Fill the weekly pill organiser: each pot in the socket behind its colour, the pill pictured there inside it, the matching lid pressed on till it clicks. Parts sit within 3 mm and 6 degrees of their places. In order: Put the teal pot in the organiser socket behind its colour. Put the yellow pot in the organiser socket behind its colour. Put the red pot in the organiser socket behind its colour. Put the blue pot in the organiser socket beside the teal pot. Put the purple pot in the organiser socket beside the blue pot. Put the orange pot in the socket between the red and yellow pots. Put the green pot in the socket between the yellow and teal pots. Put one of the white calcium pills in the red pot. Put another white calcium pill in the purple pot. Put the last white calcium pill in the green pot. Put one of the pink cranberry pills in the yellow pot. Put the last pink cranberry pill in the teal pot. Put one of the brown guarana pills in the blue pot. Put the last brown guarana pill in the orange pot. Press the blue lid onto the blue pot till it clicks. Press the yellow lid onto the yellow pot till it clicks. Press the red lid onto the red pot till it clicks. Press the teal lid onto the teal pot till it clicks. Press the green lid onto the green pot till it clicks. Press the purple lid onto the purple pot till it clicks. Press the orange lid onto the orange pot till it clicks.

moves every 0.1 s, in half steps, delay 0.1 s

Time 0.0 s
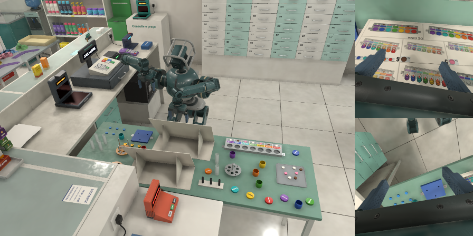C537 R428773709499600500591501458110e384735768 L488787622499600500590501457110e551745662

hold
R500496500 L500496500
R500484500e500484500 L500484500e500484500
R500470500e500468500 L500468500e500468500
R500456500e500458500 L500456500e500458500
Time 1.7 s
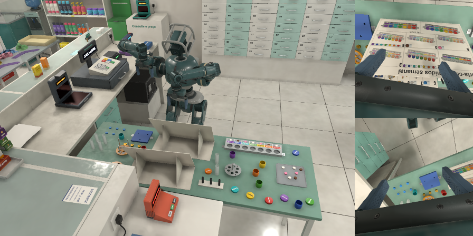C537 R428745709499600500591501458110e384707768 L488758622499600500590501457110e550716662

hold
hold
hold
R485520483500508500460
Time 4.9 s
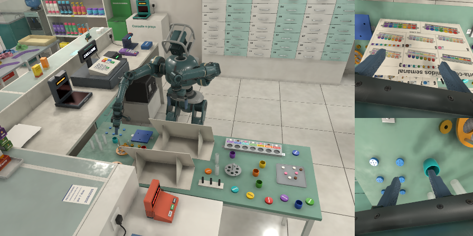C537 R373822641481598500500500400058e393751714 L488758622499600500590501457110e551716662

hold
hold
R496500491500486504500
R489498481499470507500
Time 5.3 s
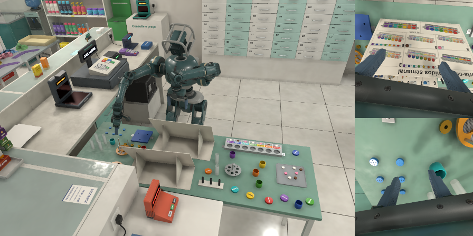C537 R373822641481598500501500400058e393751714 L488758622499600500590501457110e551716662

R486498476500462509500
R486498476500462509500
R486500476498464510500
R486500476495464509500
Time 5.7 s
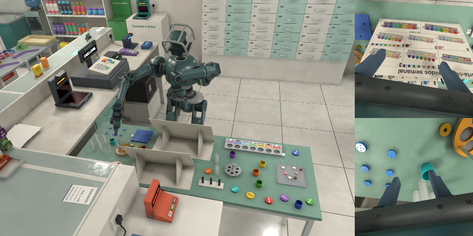C537 R370822636475597493527501404058e395752713 L488758622499600500590501457110e551716662

R486500476497464508500
R486500476497464508500
R486500476495464509500
R487502477495464507500
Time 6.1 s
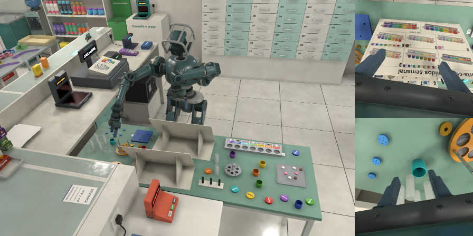C537 R368822631473595484552500414058e395754713 L488758622499600500590501457110e551716662

R488510479495466507500
R488516484496470506500
R493510490497482504500
hold
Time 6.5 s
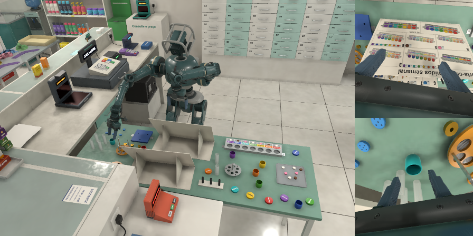C537 R365824627473593475569501428058e394756713 L488758622499600500590501457110e551716662

hold
R499514498
R498530496
R500538496
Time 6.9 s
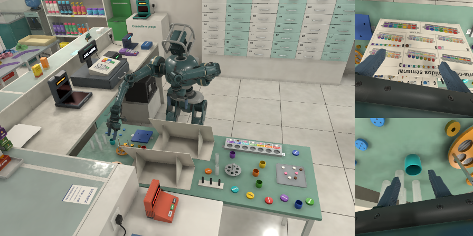C537 R365826627473593474571500429058e394757713 L488758622499600500590501457110e551716662

R499534498
R500526500
R500518500
R499508498
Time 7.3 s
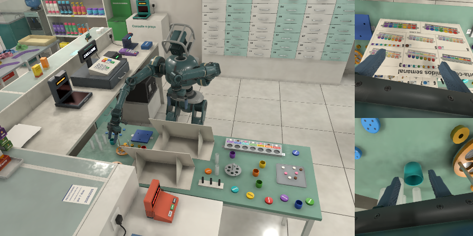C537 R365833626473593474571500429058e396762712 L488758622499600500590501457110e551716662

hold
R500500500
R501502502500500500474
hold
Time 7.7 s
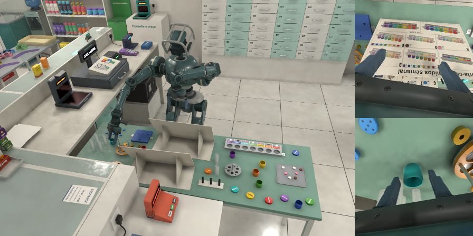C537 R365834626473593474571500429057e396763712 L488758622499600500590501457110e551716662

hold
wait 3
R500500500500500500493
R500500500500500500504
hold
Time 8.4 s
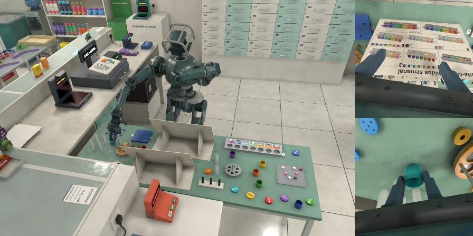C537 R365834626473593474571500429037e396763712 L488758622499600500590501457110e551716662

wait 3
R500482500
R504462503
R514438511
R526422523e467420529
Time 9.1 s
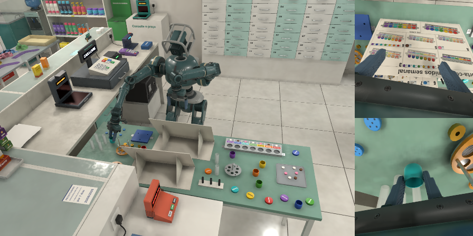C537 R365828627473593474571500429037e395760713 L488758622499600500590501457110e551716662

R535414532501500497500
R544416537
R548420539
R550420540
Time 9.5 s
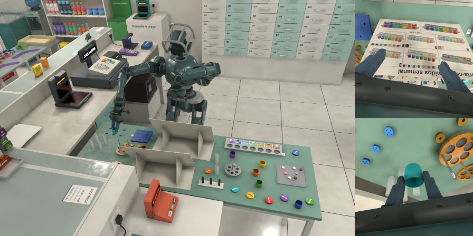C537 R373810633473593473571500430037e388743720 L488758622499600500590501457110e551716662

R551420542
R553420541
R553422541502502499500
R554424543
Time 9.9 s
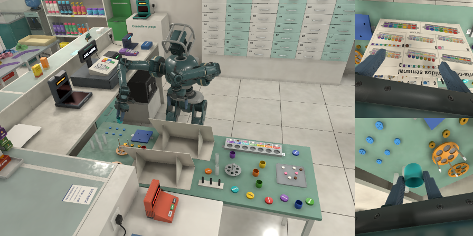C537 R384793642473592473571500430037e385730729 L488758622499600500590501457110e551716662

R556424542e507448534
R556422542e510450535
R556424542e511454532
R556424544501500497500e511458532
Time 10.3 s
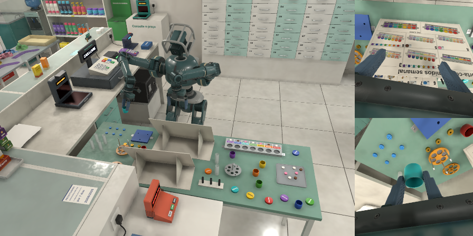C537 R395777651473592473571500429037e386719737 L488758622499600500590501457110e551716662

R556424544
R556426544
R552432539
R545442534
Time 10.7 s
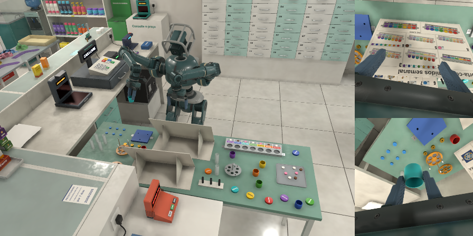C537 R407761661474593473571500429037e389711743 L488758622499600500590501457110e551716662

R527464520
hold
hold
hold
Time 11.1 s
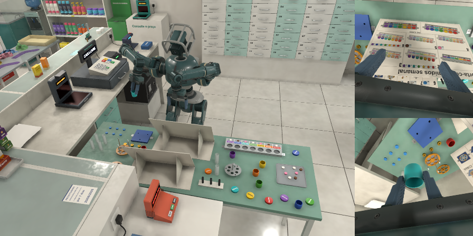C537 R411755665474593474571500429037e391707746 L488758622499600500590501457110e551716662

hold
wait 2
B501503501
B502507502
B503510503
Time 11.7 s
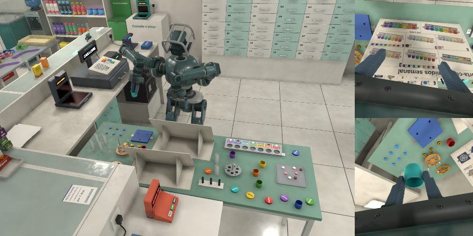C537 R411755664474593474571500429037e391707746 L488758622500600500590500457110e551716662

B504513503
B505516504
B505520505
B506522506
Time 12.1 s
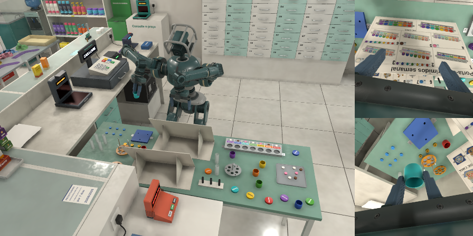C537 R417755660474593473571500430037e395707741 L494758618500600500591500458110e556716658

B507525507
B508528508
B508530508
B509532509
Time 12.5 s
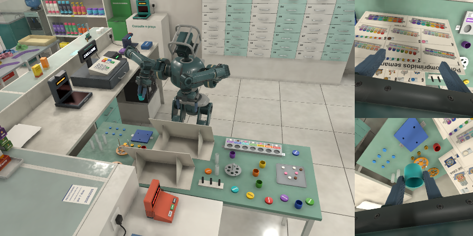C537 R427755651475593473573500431037e404707732 L505758611500600500592500460110e566716653

B509534510
B510536510
B510537510
B511539510
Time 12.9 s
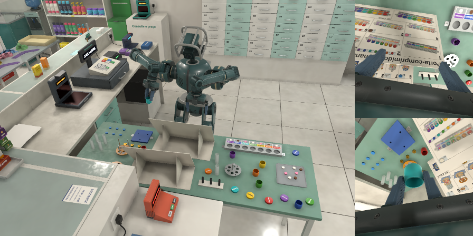C537 R441755640475593472575500433037e416707720 L521758602500600500593501462110e581716645

B511540511
B511540511
B511540511
B511540511
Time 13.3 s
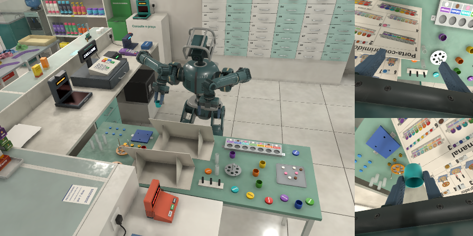C537 R459755626476593472577500436037e431707706 L539758591499600500594501465110e598716637

B511540511
B511540511
B511539511
B511537510
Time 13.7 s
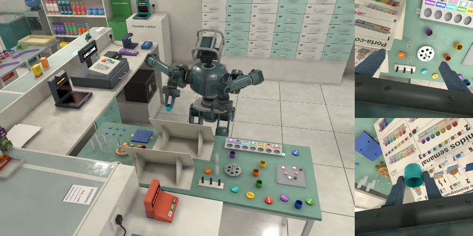C537 R474755615477593471578500438037e446707692 L556758582499600500595501468110e615716628

B510536510
B510535509
B509533509
B508530508
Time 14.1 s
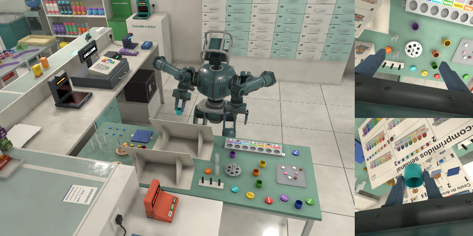C537 R493755603478593470580500441037e461707680 L576758572499600500596501471110e631716621

B508528508
B507526507
B507523506
B506520506
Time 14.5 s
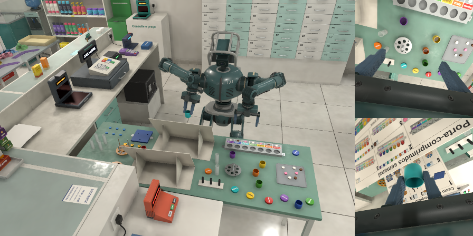C537 R507755595479593470582500443037e472707671 L590758566499600500596501473110e644716616

B505517505
B504514504
B503511503
B502507502
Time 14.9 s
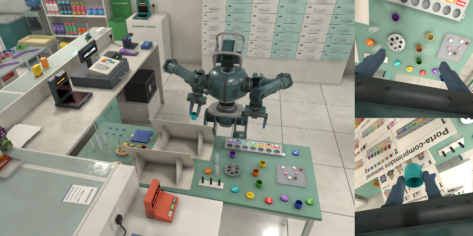C537 R515755589479593469583500444037e479707666 L599758562499600500597501475110e652716613

B501504501
hold
hold
hold
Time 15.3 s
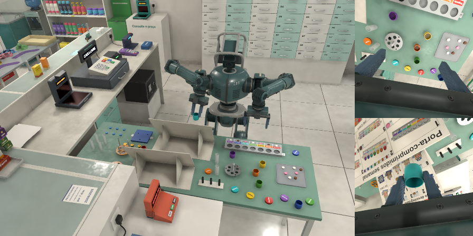C537 R517755588479593469583500444037e481707664 L601758561499600500597501475110e655716613

R527516510500492500500 L510528498500494500460
R559534520500484500500 L519560495500488498460
R583548524500478500500 L529584493500484500460
R591554524500476500500 L533594492500482500460
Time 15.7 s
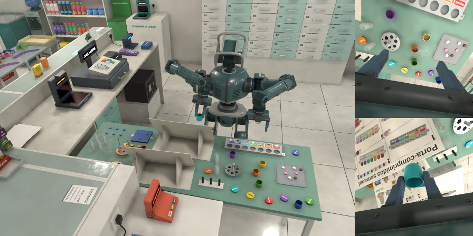C537 R525760591481593467587500451037e482708663 L603767561500600500598500481094e657718612

R593558524500474500500e532498471 L533598492500480500500e531530494
R592562522500474500500e537500468 L533600492500480500500e526530495
R591568516500474500500e541506460 L533598492500482500500e525534494
R587572509500474500500e546514453 L533600492500482500500
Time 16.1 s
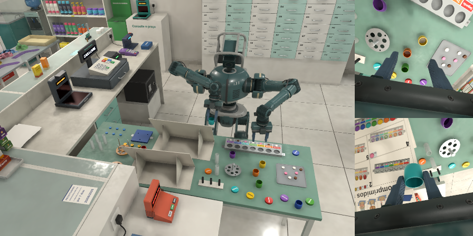C537 R545773596487593464595501468037e488707657 L610788559500600500600500495059e664725610

R584576499501474498500e549522448 L531600492500480500500e526552489
R581578494501474498500e551528448 L533600492500480500500e524556490
R580578490500474500500 L531596492500482500500
R583576493498472500500 L529590493498482500500
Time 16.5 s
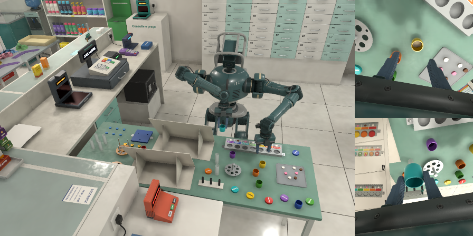C537 R563789596495593464599500486037e499712646 L617809557500600501600500509059e669735608

R588572496500472498500 L521574495498486500500e515548494
R591568499500474498500 L516556498500492500500
R591566501498474500500 L508532498500496500500
R592564503498474500500
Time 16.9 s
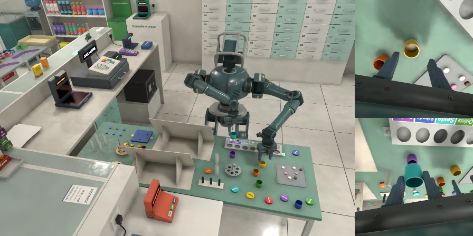C537 R582804595502593463600500506037e513720636 L622823556500600501598500518059e671744607

R588566504500474500500e574544475
R579568502500476500500
R554564501500480498500
R527554501500488498500e519546485
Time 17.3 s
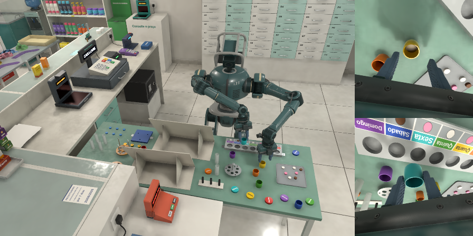C537 R600819596508593464597500524037e529730630 L621824556500600500598500518059e671745607

R508532500500494500500e506530490
Re501514496
R500500500
hold
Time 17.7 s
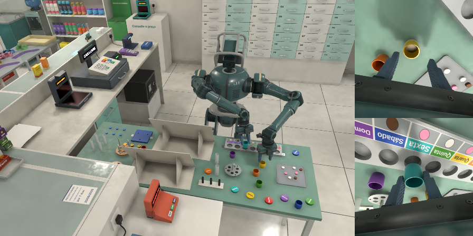C537 R602824596510593464596500528037e531736628 L621824556500600500598500518059e671745607

R500500500
R501504504 L497504503
R500510508 L491508506
R500514506 L489518507
R499514502e497518495 L491524506
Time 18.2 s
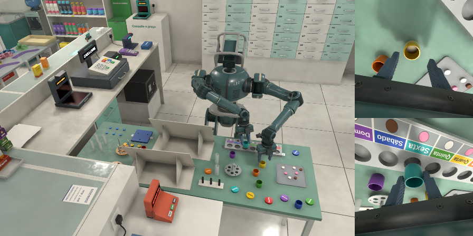C537 R602825597510593464596500528037e531737628 L621824556500600500598500518059e671745606

R500516500e492528492 L495532503
R500516500e494524493 L498536500
R500516500e501518496 L500530500
R500516500e503514497 L500520500
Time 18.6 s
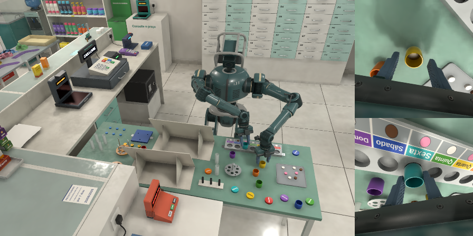C537 R602828597510593464596500527037e531741627 L619831557500600500598500518059e669748605

R500516502e499518496
R500514502e495522495 L500502500
R500508500
hold
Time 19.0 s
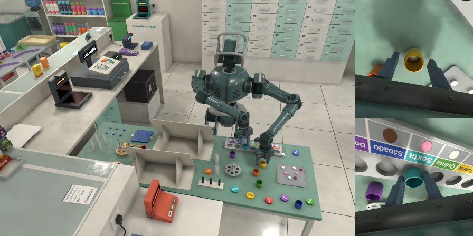C537 R602831598510593464596500527037e530745626 L619833557500600500598500518059e669749605

R500504500500500500500
L500500500500498500473
hold
L502500500500500500500
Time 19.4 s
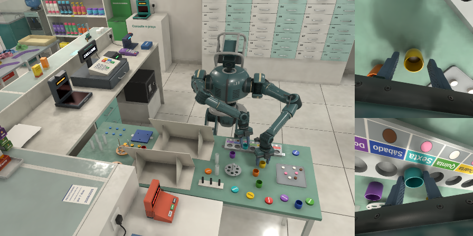C537 R602832597510592463596500527037e530745626 L619833557500600500598500519058e669749605

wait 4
L500500500500500500494
hold
hold
hold
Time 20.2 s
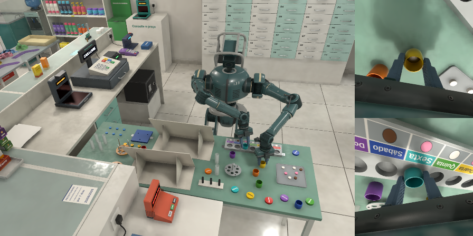C537 R602832597510592463596500527037e530745626 L619833557500600500598500519037e669749605

hold
R500504500502500500513
hold
hold
hold
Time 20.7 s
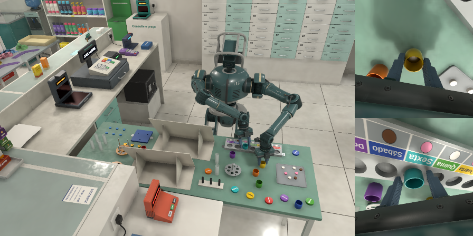C537 R602832597511593464596500527050e530746626 L619833557500600500598500519037e669749605

R498482500
R498452500500504500500
R486426503502512501508 L500488500
R465412507505520503500 L500466500
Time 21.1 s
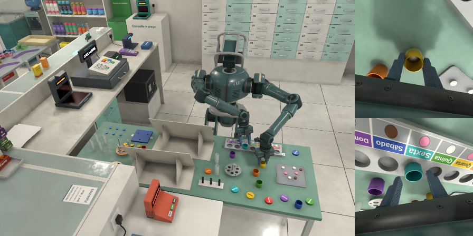C537 R602826598510593464597500525050e529743626 L619833557500600500598500519037e669749605

R445408512507526502500 L501444512
R434412515508530500500 L504434532
R428418517508530500500 L508440556
R423422516508530500500 L513458575e549472537
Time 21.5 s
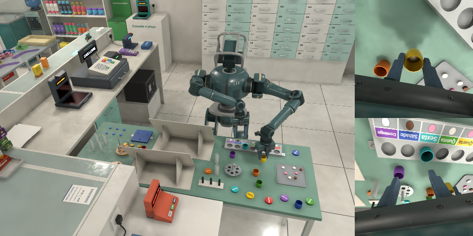C537 R590807600503595468600500506058e520731630 L620821562500600500598500519037e673744608

R420424517508530500500 L514480587e551484538
R416428518508530500500 L515494591e555512537
R413434516508530500500 L515508589
R409440515508530500500 L515520581
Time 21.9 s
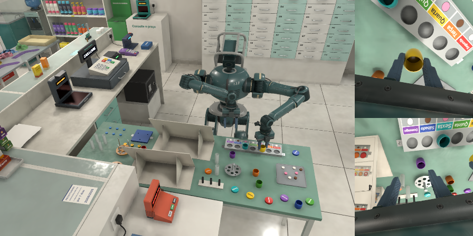C537 R572791603496596473599499485058e505722637 L623817580500600500598500518037e684742616

R403448515508530498500 L510530562
R398454514508530498500e425486552 L505540536
R398458512508528498500e430490555 L502534514
R398462512508528498500e432498557 L501518504
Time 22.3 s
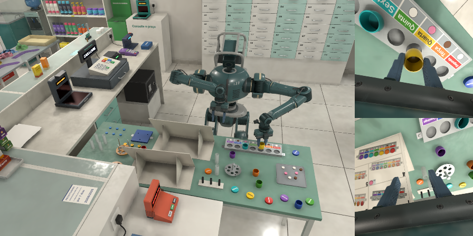C537 R554781606493597478594499467058e489718647 L625823591500600500598500518037e690746620

R395466510508530498500e434506556
R393470511508530498500e438508557
R393474509507528496500e442512556
R395476509507528496500e447516557
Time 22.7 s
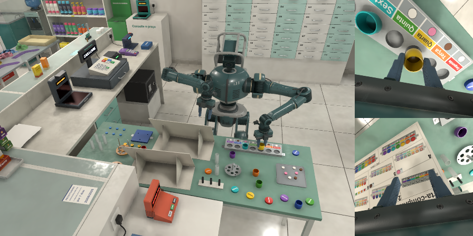C537 R529773609491599486584500446058e475719659 L625825591500600500598500519037e690747620

R393478509505528497500e454520553
R393480509505528497500e458522552
R393480509505528497500e463520549
R392484507505528497500e468522545
